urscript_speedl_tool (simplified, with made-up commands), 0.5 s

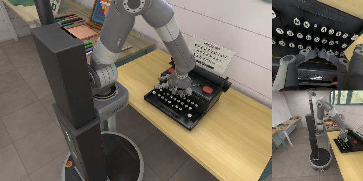R 271 693 765, 13 95 29, -86 -4 50, 1, tips 0 -14 159, 30 122 160, 0 10 160, -30 124 157. Base. Camera 784, 3 67 74, 100 -5 0

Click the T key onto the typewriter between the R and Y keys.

speedl(in_tool([0.006, -0.001, 0.021, 0.00, -0.02, -0.01]), a=5)
rq_move(255)
set_thumb([0.000, 0.000, -0.003])
set_index([0.000, -0.007, 0.006])
set_middle([0.000, -0.005, -0.004])
set_ring([0.000, -0.010, 0.010])
set_base([0.000, 0.000, 0.000])
